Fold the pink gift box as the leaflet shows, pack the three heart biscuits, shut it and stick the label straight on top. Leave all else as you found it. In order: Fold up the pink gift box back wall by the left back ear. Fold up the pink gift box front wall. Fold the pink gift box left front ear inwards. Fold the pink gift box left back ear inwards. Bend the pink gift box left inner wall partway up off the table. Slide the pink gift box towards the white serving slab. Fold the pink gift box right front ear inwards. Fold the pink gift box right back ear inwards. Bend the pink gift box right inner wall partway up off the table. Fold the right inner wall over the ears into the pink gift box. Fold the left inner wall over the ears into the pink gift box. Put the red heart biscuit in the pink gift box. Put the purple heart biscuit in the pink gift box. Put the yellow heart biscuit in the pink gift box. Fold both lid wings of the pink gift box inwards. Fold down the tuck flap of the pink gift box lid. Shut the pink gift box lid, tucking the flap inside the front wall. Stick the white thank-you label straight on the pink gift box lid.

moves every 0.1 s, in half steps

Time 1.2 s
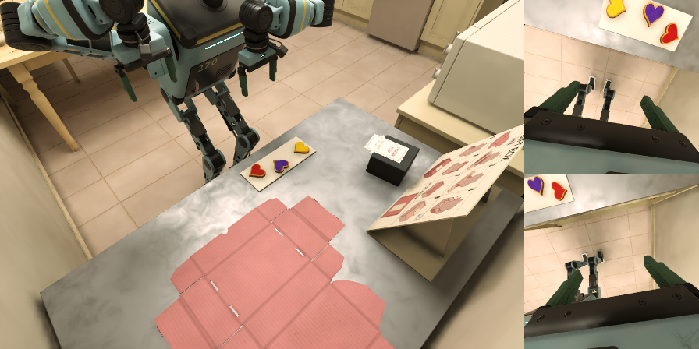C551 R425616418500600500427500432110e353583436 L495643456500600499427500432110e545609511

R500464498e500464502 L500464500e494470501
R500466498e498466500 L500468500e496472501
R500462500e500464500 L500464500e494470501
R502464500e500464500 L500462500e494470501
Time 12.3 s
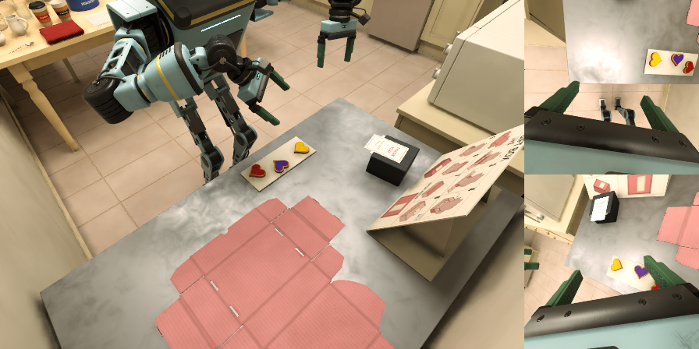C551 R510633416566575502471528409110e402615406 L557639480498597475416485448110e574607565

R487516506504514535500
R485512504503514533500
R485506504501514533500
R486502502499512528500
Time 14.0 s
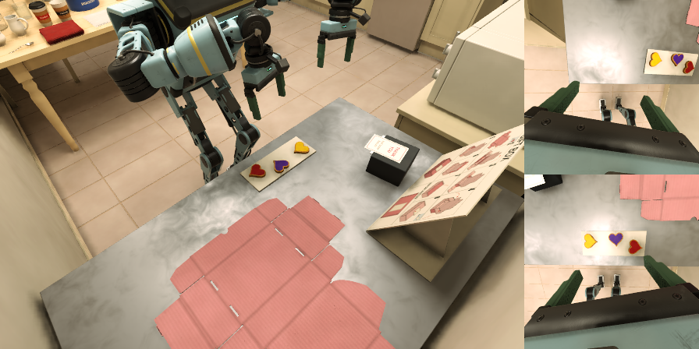C551 R502634418518598493440505420110e420603410 L557639479498597475416485448110e574607564

B515488493
L501502494 B522482489
R499502494 B528476486
B533472484
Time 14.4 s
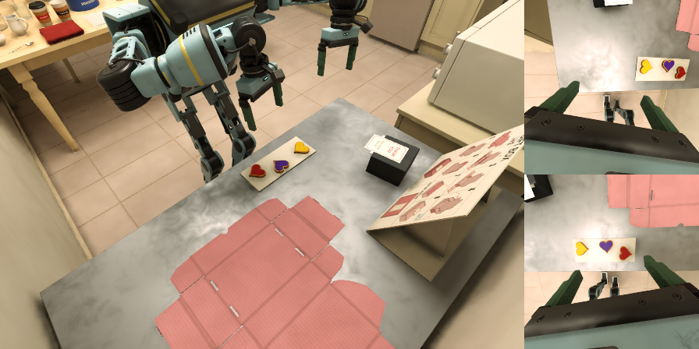C551 R499634404518598492438505422110e416603398 L556639464498597475414485451110e575607548

B536469482
B539467481
B541465480
B542464479
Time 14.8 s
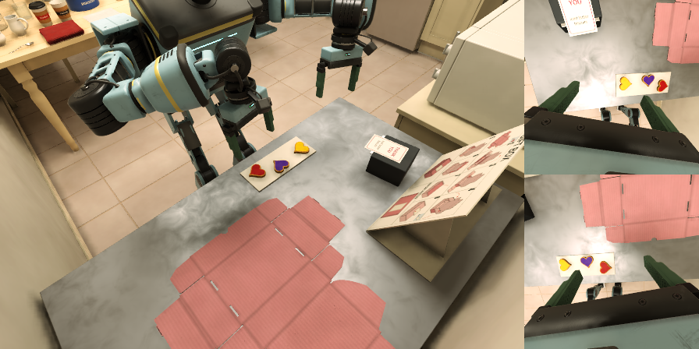C551 R491634378518598491433505426110e408603377 L552639434496597476411485456110e575607517

B542464479
B540466480
B537469481
B533472483
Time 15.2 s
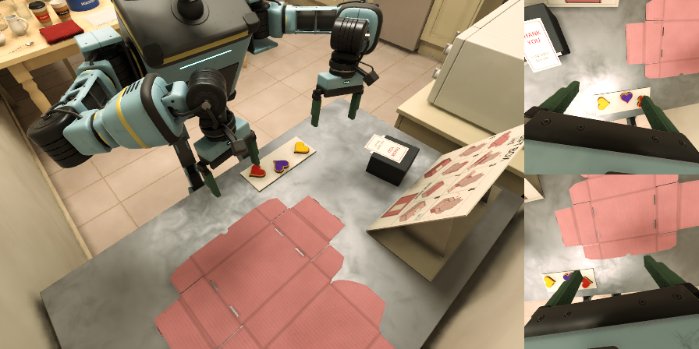C551 R481634351517598490429506430110e398603356 L545639403495597476409486462110e574607485

B528476486
B523481489
B517486492
B510492495
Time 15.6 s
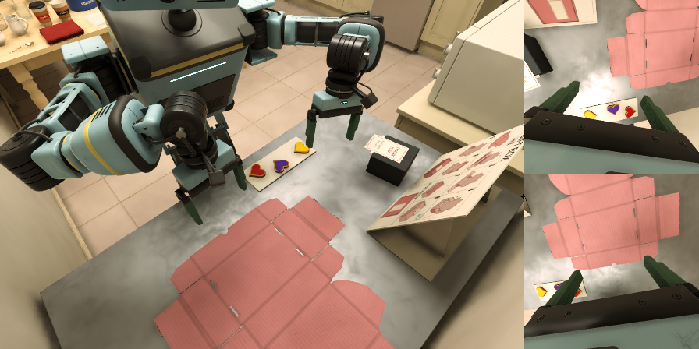C551 R474634335517598490426506433110e392603343 L540639385494597476408486465110e572607466

hold
hold
hold
hold
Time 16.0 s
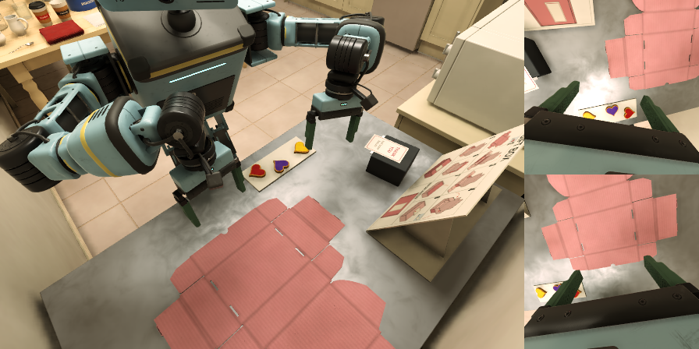C551 R474634335517598490426505433110e391603342 L540639385494597476407485465110e572607465

hold
E504502
E523509
E554521
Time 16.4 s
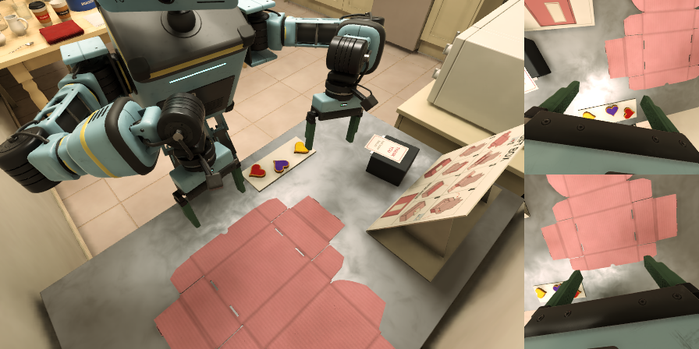C551 R474634335517598490426505433110e391603342 L540639384494597476407485465110e572607465

E588535
E613545
E623549
E616546
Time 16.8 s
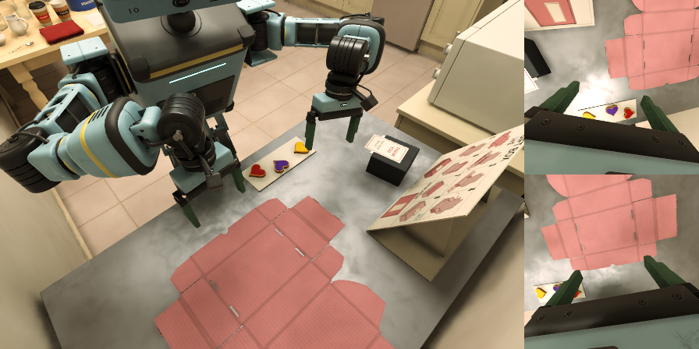C551 R474634334517598490426505433110e391603342 L540639384494597476407485465110e572607465

E592537
E556523
hold
hold
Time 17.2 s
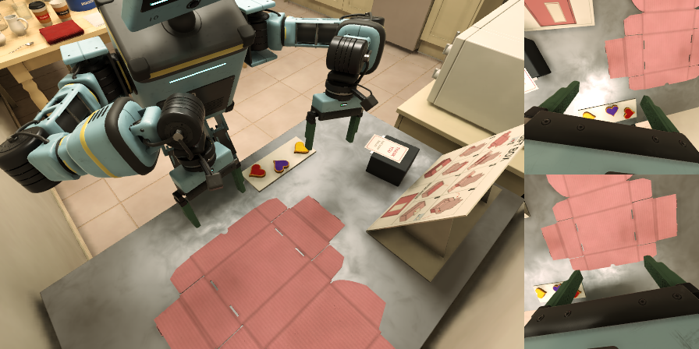C551 R474634334517598490426505433110e391603342 L540639384494597476407485465110e572607465

hold
hold
hold
hold
R515526495500500500470 L502518477500496500460
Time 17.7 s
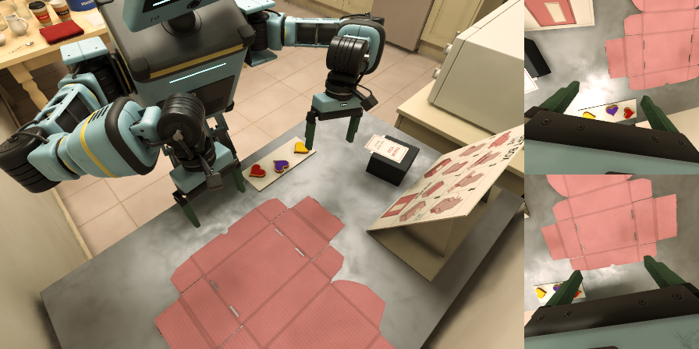C551 R474634334517598489426506433109e391603342 L540639384494597476408485465110e572607465

R532554489500500503500 L504538452499490499460
R545580482 L505558428500486497460
R553596479500500503500 L506568415498482496460
R556604479500500506500e558542508 L505574408498480496471
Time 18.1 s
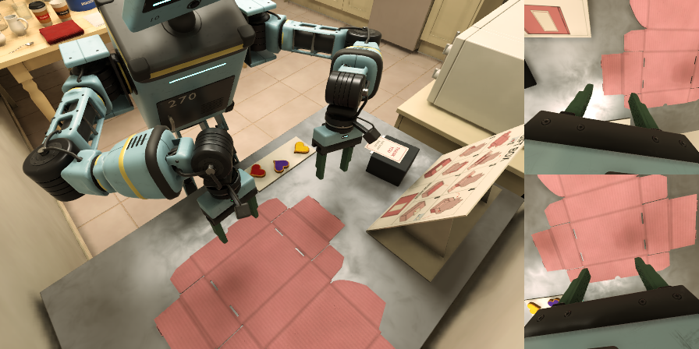C551 R484653330514599490426504433080e400610342 L541653367499597475412487454057e568612454

R559602479e563540512 L506574406497480497500
R560602480499502504500e567544519 L507574405497480497500
R557600480499502504500e570544525 L507574405497482494500
R548584482500500503500 L506574406497482494500
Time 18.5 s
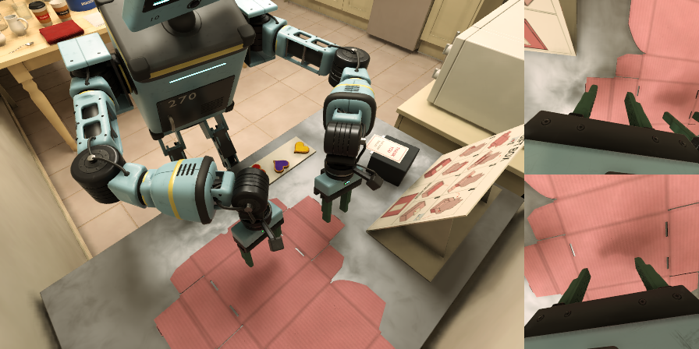C551 R497676326509599490425501434080e415620347 L543669346505597475419489442050e557618437

R534562488 L506572412497482497500
R518530492 L504558426497484497500
R506508497 L503542448497488497500
L502522472
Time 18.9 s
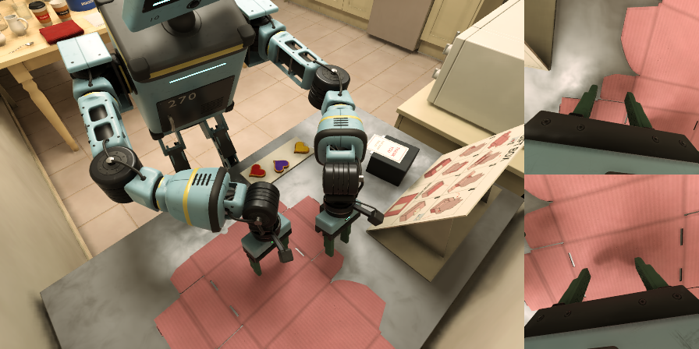C551 R500682324510599490425501434080e421624350 L544681332509596475425490434050e542624424

L501508490499498499500
R501500501499500501500 L501500499
hold
hold
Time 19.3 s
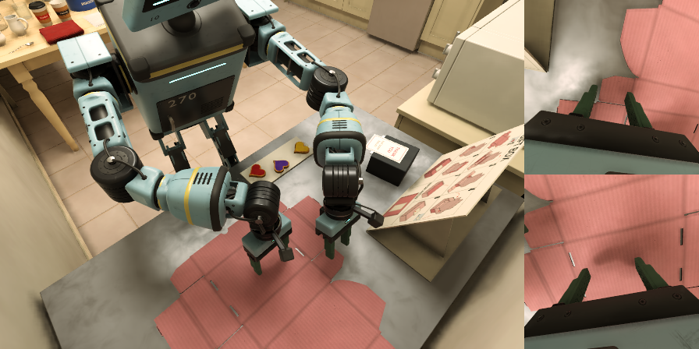C551 R500682324509599489425500434080e421624350 L544681332510596474426490434050e541624423

R493518493 L500516500
R488536486 L501532499
R491542489 L501538499
R497536494 L501534499
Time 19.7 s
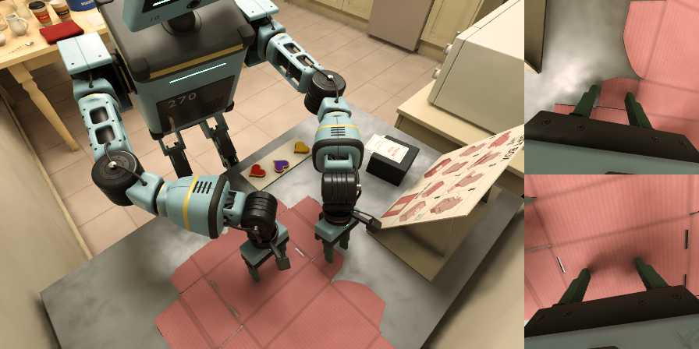C551 R499689322509599489425500434080e420627350 L544688332510596474426490434050e540627422

R499530499 L500530500
R500526500 L500522500e497504500
R500526500
R497526500500500503500 L501508499
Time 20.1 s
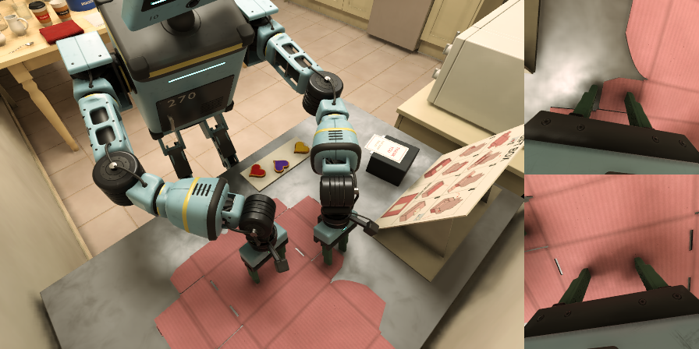C551 R498690322510599490425501434079e420629350 L544690332510596474425490434050e539629422

hold
hold
R500528500 L497506494
R500530500 L491502492
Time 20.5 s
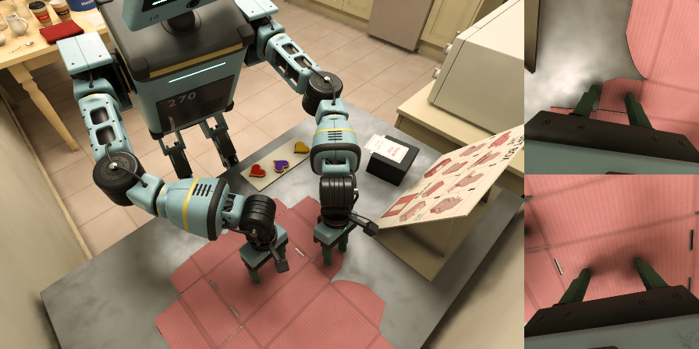C551 R498690322510599490425501434079e420629350 L544690332511596474425491434050e538628422

L487502488
L487502485
L493502487
L494500489
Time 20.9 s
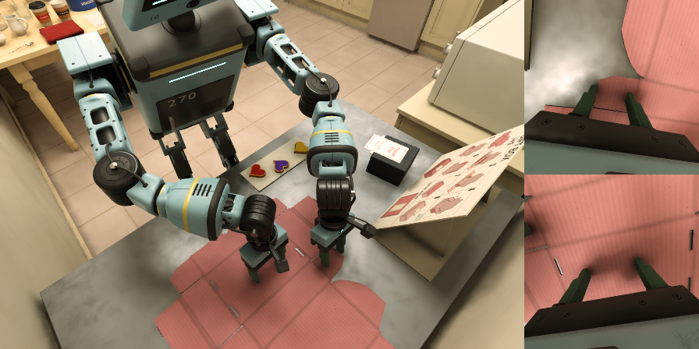C551 R498690322510599490425501434079e421629350 L542690331511596475426491434051e536628420

L493492490
L493480490
L488466486
L485462483
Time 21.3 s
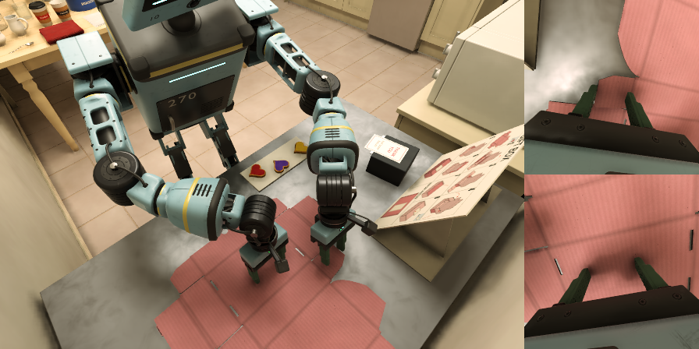C551 R498690322510599490425501434079e420629350 L542685330511596475426491434051e536626420

L493486490
L503516500
L510536504
L509536503
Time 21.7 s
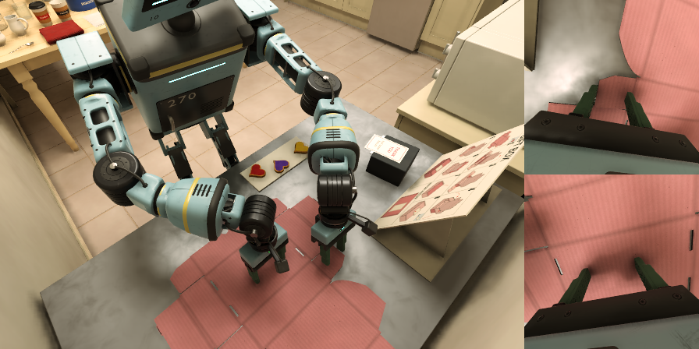C551 R498690322510599490425501434079e420629350 L542688331510596474425490434050e537627421

L501522496496500504500
L494506492493500507500
L491486489489500512500
L488472486486500517500
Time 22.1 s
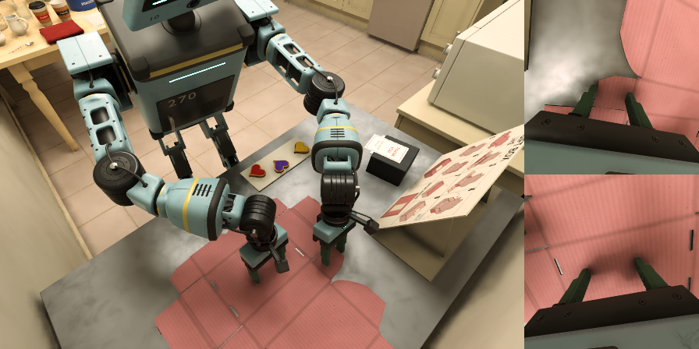C551 R498690322510599490425501434079e421629350 L542688331505595469427482434051e540629423

L482466478481500523500
L477468472475502529500e527502521
L475476468473502532500
R501532501 L474488467471502533494
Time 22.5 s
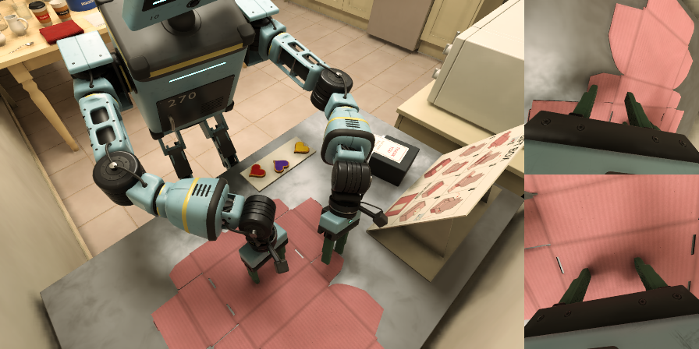C551 R498690322510599490425501434079e420629350 L538681326486587453432457440050e546629427

L482508469475502529500
L499518475479500525492
L502528477486498517492
L499532480492498509492
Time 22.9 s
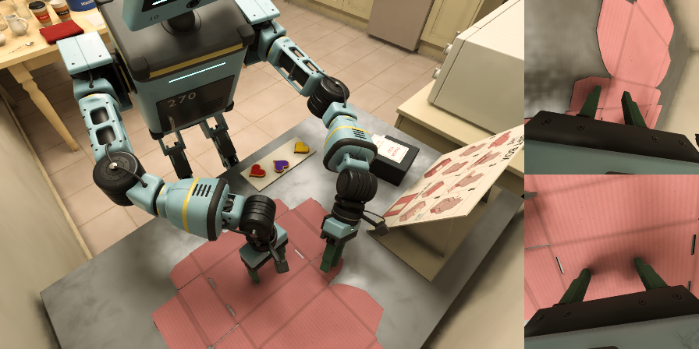C551 R498690322510599490425501434079e420629350 L537685321474577442441440447034e545637429

L500528486496500504492
L503522491499500501492
L503514494500500500492
L501510496500500500492
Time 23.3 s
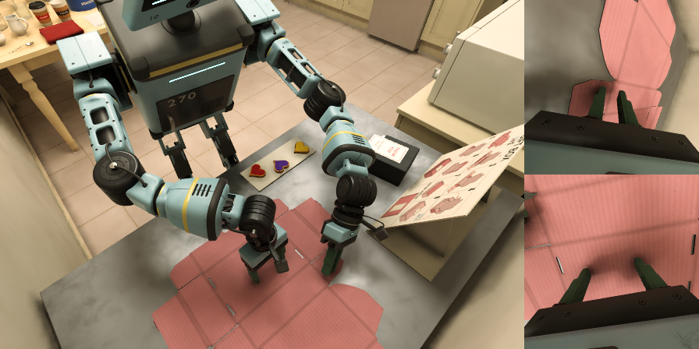C551 R498690322510599490425501434079e420629350 L537688320473576441441438447018e542639428

L500508494500500500492
L500506494500500500493
L501504496500500500495
L503504497500500500496
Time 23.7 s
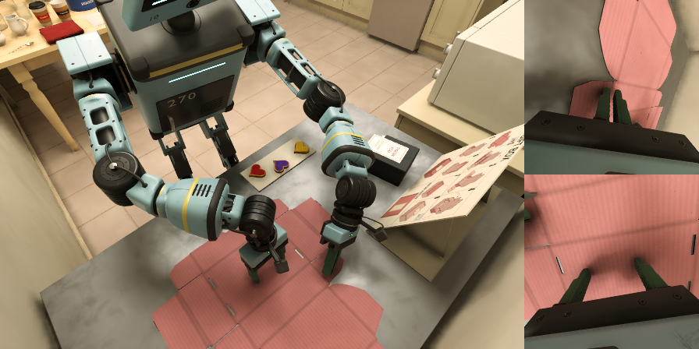C551 R498690322510599490425501434079e420629350 L537688320473576441441438448003e542639427

L503502497500500500497
L503502497500500500497
hold
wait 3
L504506496
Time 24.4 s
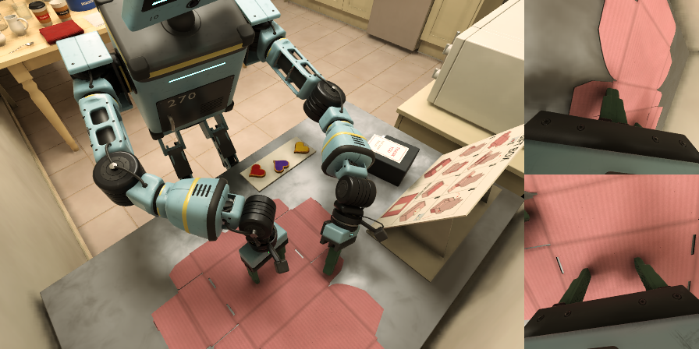C551 R498690322510599490425501434079e420629350 L537688320473576441441438448000e542639428

hold
hold
L503504497
hold
L503502497501500501540
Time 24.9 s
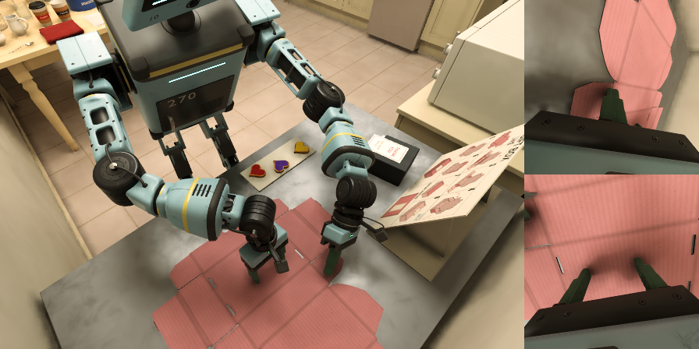C551 R498690322510599490425501434079e420629350 L537689320473576441441438448000e541639427

L504488501504500496540
L507472507508500491540
L512478514514500485540
L515492519519500480540
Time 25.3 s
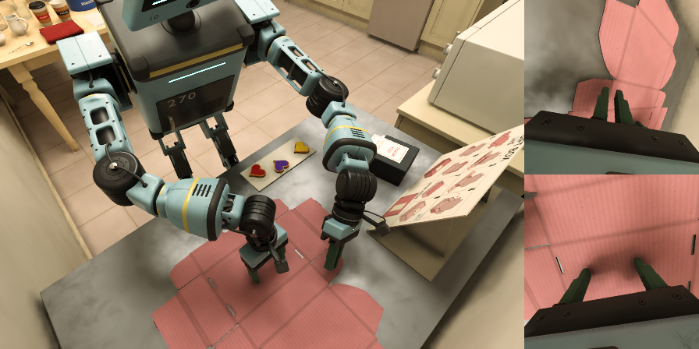C551 R498690322510599490425501434079e420629350 L539684322480582447436448443019e543635427

L516500521523500475538
L518502522523500475500
L516504524523500475500e494470489
L515502522521500475500e494470486
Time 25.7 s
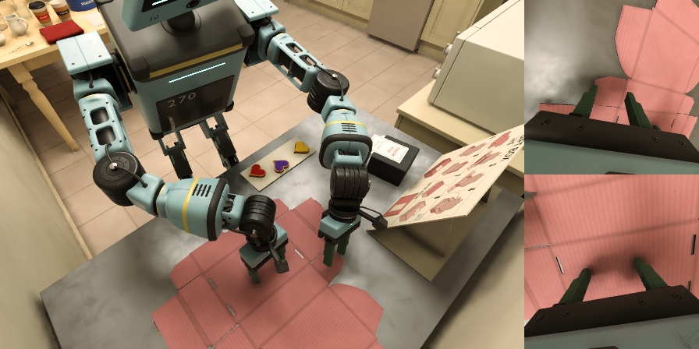C551 R498690322510599490425501434079e420629350 L542683328497593462428472436050e543629425

L515500522521500475500
L518500522522500477500
L512502514517500485500
hold
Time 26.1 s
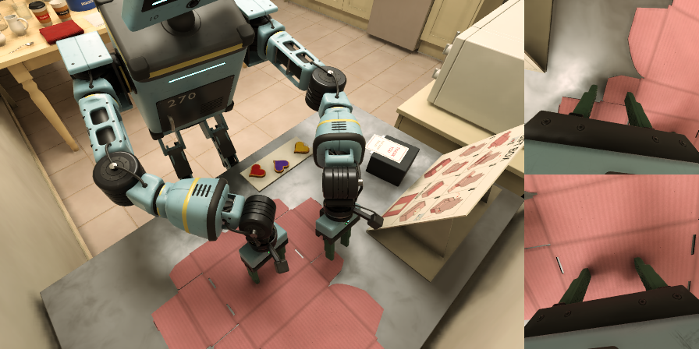C551 R498690322510599490425501434079e421629350 L544683332510596474426490434050e540625422

hold
L503504497500500500500
hold
L503506497
R500528503 L501522490500504500500
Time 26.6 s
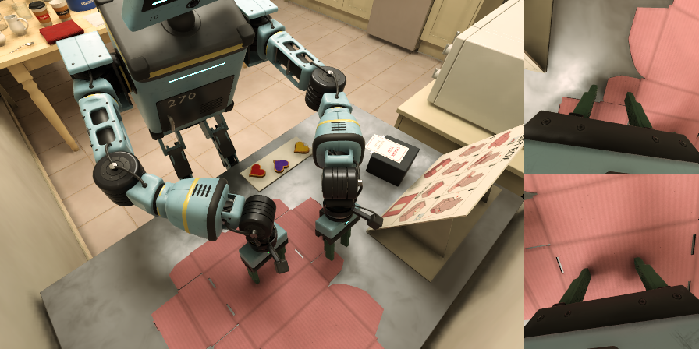C551 R498690322510599490425501434079e420629350 L544683332510596474425490434050e540625422

R500526503 L498540482500510500500
L497542483
L500534492
L501520496
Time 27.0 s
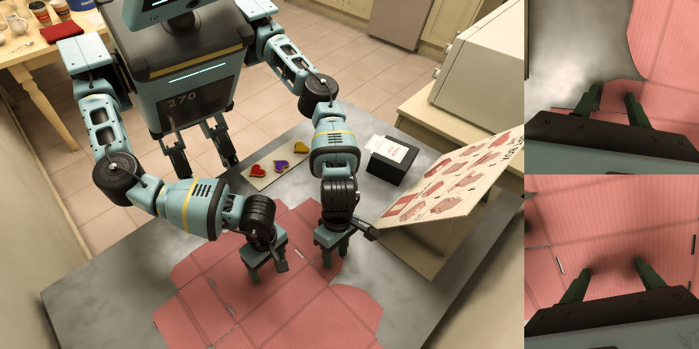C551 R498690322510599490425501434079e420629350 L544690330509596474423490437050e535629420

L501512499
hold
hold
R501528501 L497506494
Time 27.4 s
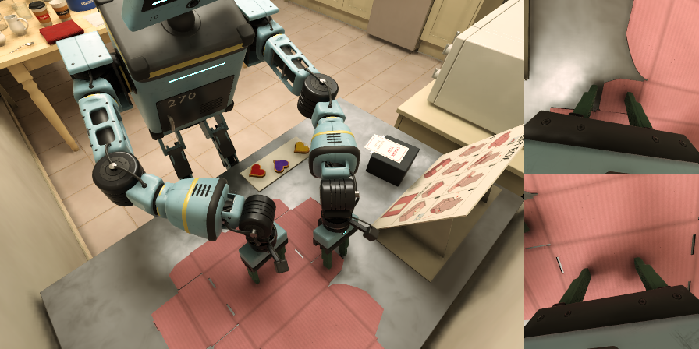C551 R498690322510599490425501434079e420629350 L544690330510596474423491437050e535629420

R501530501 L493502490500502503500
R500532503 L487502488497502506500
L490498488495500509500
L491486489490500513500
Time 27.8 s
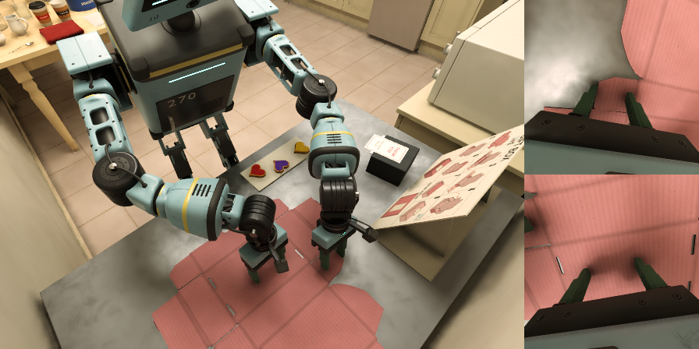C551 R498690322510599490425501434079e420629350 L542690328506596472423486438051e534629419

L488472486485500519500
L483466481479500525500
L478468474477502527500
R501532501 L475478468475502532500
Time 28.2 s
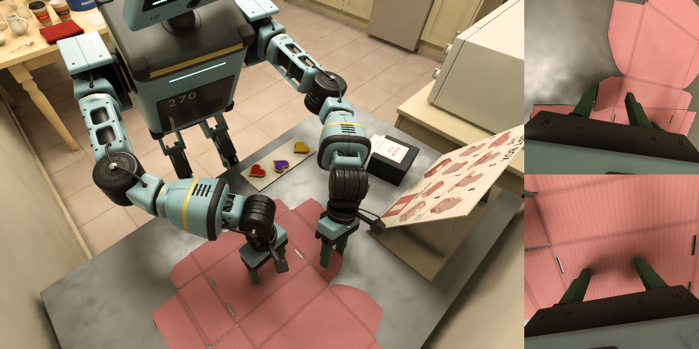C551 R498690322510599490425501434079e420629350 L539682325489590458427464441051e541629424

L484488471474500533496
L489504473477500530500e510524515
L495518476481500523492e499524504
L497528477488500516500
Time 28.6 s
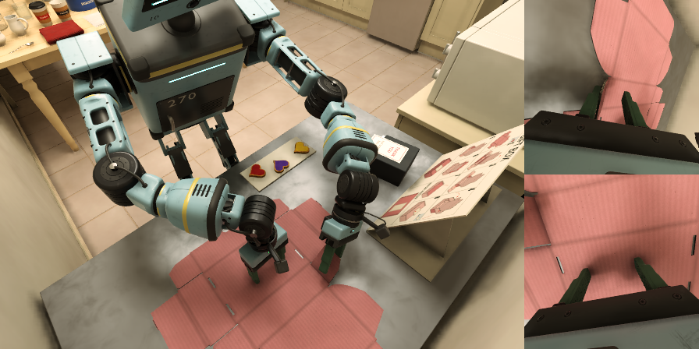C551 R498690322510599490425501434079e420629350 L536683320473579445437442449039e542634426

L497534480492500512492
L500530486
L501522490499500501492
L503512494
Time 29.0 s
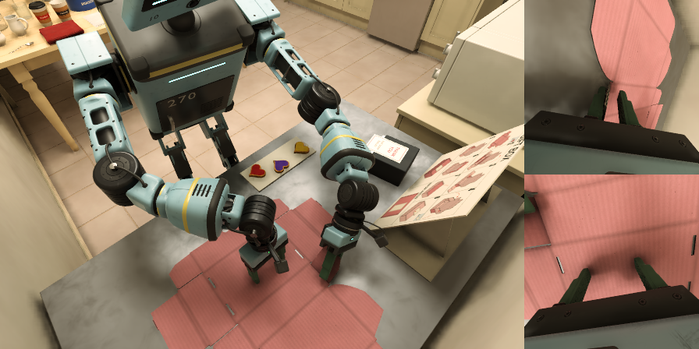C551 R498690322510599490425501434079e420629350 L536688318470576442439438451023e537638424

L503508497501500499492
hold
L501504496500500500494
hold
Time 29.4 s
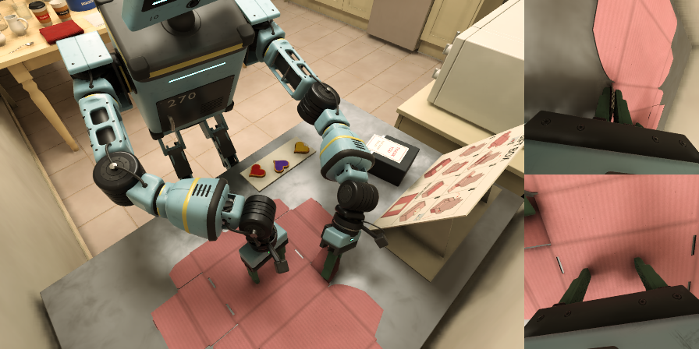C551 R498690322510599490425501434079e420629350 L536689318470576443438439451008e537638424

L501500496500500500497
hold
L497498494499500501497
hold
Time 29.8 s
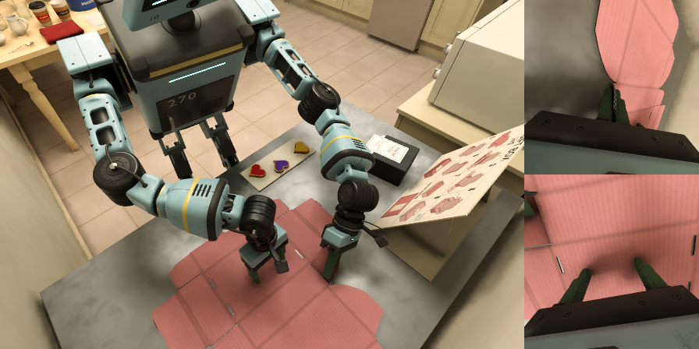C551 R498690322510599490425501434079e420629350 L537689318471576443438439451003e537638424

hold
R496528499487506493500e473508491 L500496494492504500500
R493526499475512482500e447506480 L500494497480508498500
R490526499473510480500 L499488501470512494500
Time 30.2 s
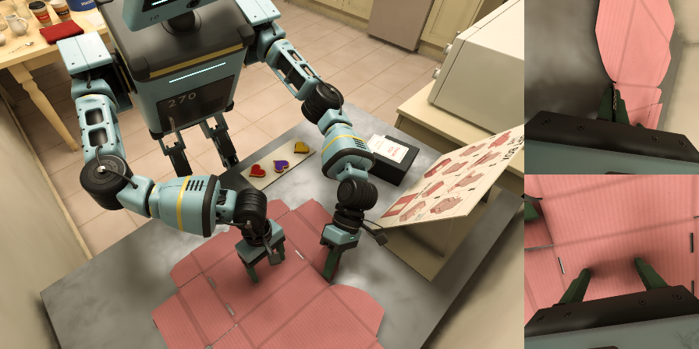C551 R498689322519596478422501437080e415628348 L537688318470571436436435459002e540640427

R493526499473504480500 L497484506464516491500
R493526499473502480500 L493480510460524490500
R494526500474502481500 L492478514459532486500
R496526499474502481500 L488476519457538481500
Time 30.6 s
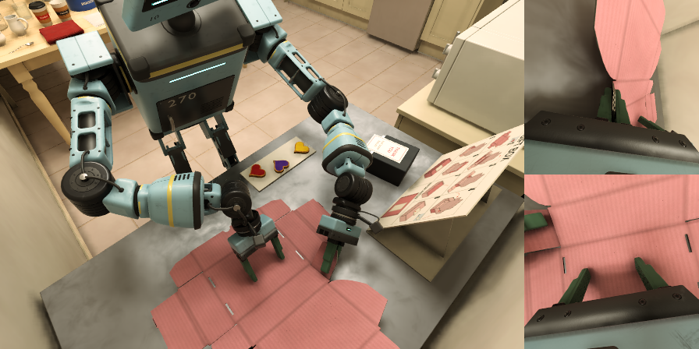C551 R498689322534584458422501438080e405630345 L535685320465551422426434490004e547649437

R496526499474502481500 L485478522460544476500
R496526499475500482500e477526501 L485482522461550469500
R497526500478500482500e482526502 L485484522465554464500
R497526500487500490500 L486482520472550465500
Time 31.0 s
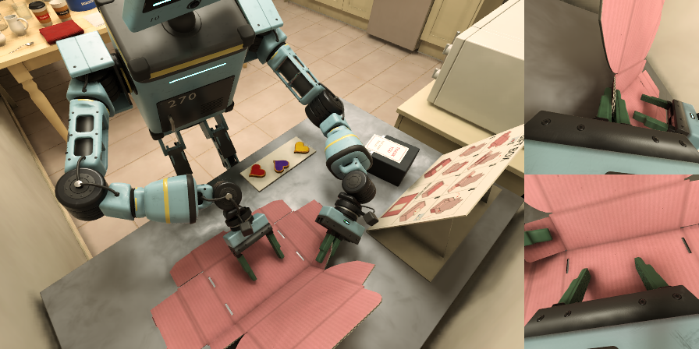C551 R498688322546567442421501438080e399634345 L532682324448539424417454533003e546656441

L491486516481546468500
L493490513484544468500
L492490512484542468500
L492492512485538466500
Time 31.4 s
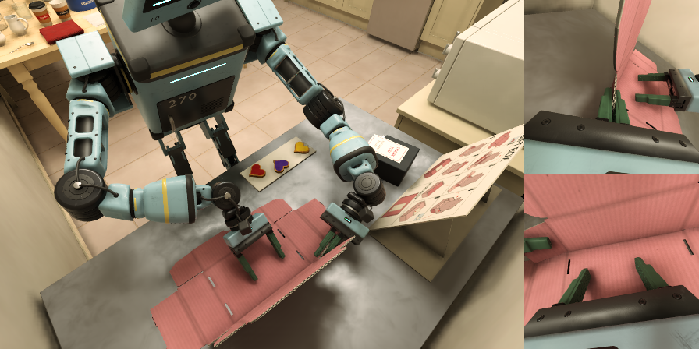C551 R498688321548566442421502438080e398635345 L531681327436541435424477561003e544653436

L490494510486534462500
R492536503 L489496509486534459500
L489494509485534458500e504468484
L485496510479530450500e517484508
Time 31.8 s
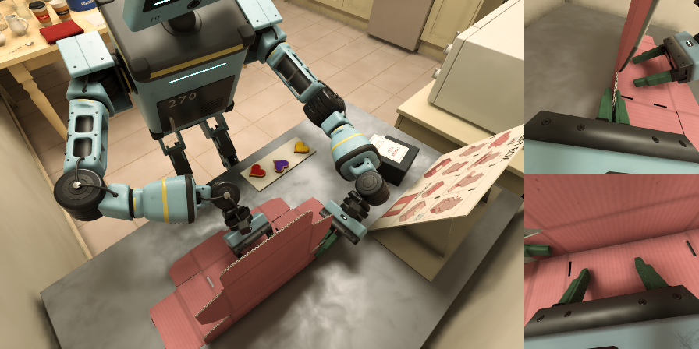C551 R498687321548565442421503438080e398635345 L529681329435551445438506578003e543648433

L488496513470524441500e533502534
L488500513467516441500e539512546
L490498510467508444500e539512548
L490498507468500450500e535510547
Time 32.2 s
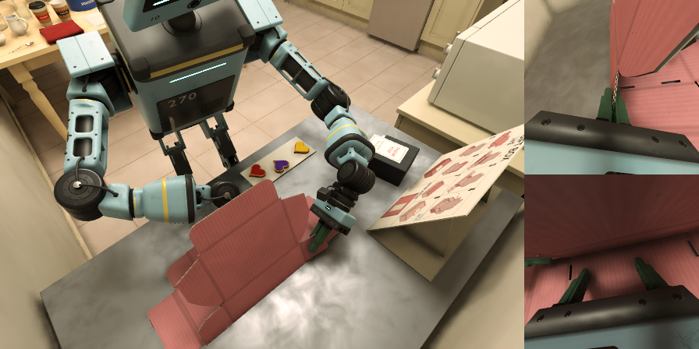C551 R498688322548566442421503438080e398635345 L526683333450561439459546579003e550651442

L492498506468494456500e529508544
L493498504472494465500e521508536
L497496500481494482500e512508522
L505488489506494511500
